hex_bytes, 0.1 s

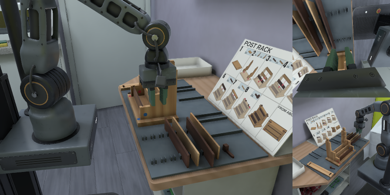R 26 291 614, 0 100 0, -98 0 -22, 22. Base. Camera 457, -1 42 91, 100 2 0

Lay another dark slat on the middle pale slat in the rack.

8A076D8D27FD7F77F4C38800800800
